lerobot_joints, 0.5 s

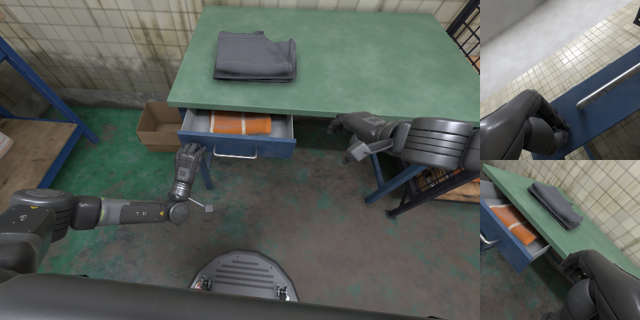R joints 111 66 -123 132 38 -48 71, 434 -212 884, 13 4 -99, 94 30 14, 73, tips 15 2 125, 21 90 126, 4 91 125, -12 91 122, -27 92 108. L joints 40 40 -100 83 -84 -81 142, 489 183 729, 93 -15 -32, -32 5 -95, 0, tips 14 -38 124, 22 -47 124, 5 -47 123, -12 -48 120, -28 -53 110. Torso joints 250. Base. Head 6 54. Camera 98 7 1324, 52 6 -85, 10 -99 -1
{"right_j1.pos": 110.9, "right_j2.pos": 66.4, "right_j3.pos": -123.5, "right_j4.pos": 131.8, "right_j5.pos": 38.1, "right_j6.pos": -47.5, "right_j7.pos": 71.0, "right_grip.pos": 76, "right_thumb_x.pos": 15.0, "right_thumb_y.pos": 2.4, "right_thumb_z.pos": 124.8, "right_index_x.pos": 21.3, "right_index_y.pos": 90.4, "right_index_z.pos": 125.5, "right_middle_x.pos": 4.0, "right_middle_y.pos": 91.1, "right_middle_z.pos": 125.5, "right_ring_x.pos": -12.4, "right_ring_y.pos": 91.4, "right_ring_z.pos": 122.0, "right_little_x.pos": -27.3, "right_little_y.pos": 92.4, "right_little_z.pos": 108.1, "left_j1.pos": 40.0, "left_j2.pos": 40.1, "left_j3.pos": -99.6, "left_j4.pos": 82.8, "left_j5.pos": -83.6, "left_j6.pos": -81.0, "left_j7.pos": 141.7, "left_grip.pos": 0, "left_thumb_x.pos": 13.6, "left_thumb_y.pos": -37.7, "left_thumb_z.pos": 123.7, "left_index_x.pos": 21.7, "left_index_y.pos": -46.5, "left_index_z.pos": 124.3, "left_middle_x.pos": 4.6, "left_middle_y.pos": -46.5, "left_middle_z.pos": 123.0, "left_ring_x.pos": -12.0, "left_ring_y.pos": -48.1, "left_ring_z.pos": 119.9, "left_little_x.pos": -27.5, "left_little_y.pos": -53.4, "left_little_z.pos": 109.6, "t1.pos": 250.1, "forward.pos": 0.0, "left.pos": 0.0, "turn_left.pos": 0.0, "pan.pos": 5.7, "tilt.pos": 54.3}

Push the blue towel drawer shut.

{"right_j1.pos": 110.9, "right_j2.pos": 66.3, "right_j3.pos": -123.5, "right_j4.pos": 131.7, "right_j5.pos": 38.2, "right_j6.pos": -47.4, "right_j7.pos": 70.9, "right_grip.pos": 76, "right_thumb_x.pos": 15.1, "right_thumb_y.pos": 2.5, "right_thumb_z.pos": 124.8, "right_index_x.pos": 21.3, "right_index_y.pos": 90.6, "right_index_z.pos": 125.5, "right_middle_x.pos": 4.0, "right_middle_y.pos": 91.3, "right_middle_z.pos": 125.5, "right_ring_x.pos": -12.4, "right_ring_y.pos": 91.6, "right_ring_z.pos": 122.0, "right_little_x.pos": -27.3, "right_little_y.pos": 93.0, "right_little_z.pos": 108.1, "left_j1.pos": 42.8, "left_j2.pos": 36.9, "left_j3.pos": -97.8, "left_j4.pos": 75.7, "left_j5.pos": -82.5, "left_j6.pos": -76.4, "left_j7.pos": 145.6, "left_grip.pos": 0, "left_thumb_x.pos": 14.5, "left_thumb_y.pos": -41.6, "left_thumb_z.pos": 122.7, "left_index_x.pos": 22.6, "left_index_y.pos": -51.1, "left_index_z.pos": 125.3, "left_middle_x.pos": 3.9, "left_middle_y.pos": -49.1, "left_middle_z.pos": 124.3, "left_ring_x.pos": -13.0, "left_ring_y.pos": -51.6, "left_ring_z.pos": 121.7, "left_little_x.pos": -27.5, "left_little_y.pos": -53.3, "left_little_z.pos": 109.6, "t1.pos": 250.1, "forward.pos": 0.0, "left.pos": 0.0, "turn_left.pos": 0.0, "pan.pos": 5.8, "tilt.pos": 54.3}
